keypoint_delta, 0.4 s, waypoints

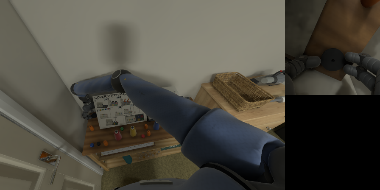R -465 872 583, -2 100 -1, -81 -2 -59, 50, tips 0 -37 161, 15 35 161, -15 35 161. Base. Camera 882, 0 71 70, 100 0 0

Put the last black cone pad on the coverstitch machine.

R502500500504500503497500498t500500500i500500500m500500500 B500500500
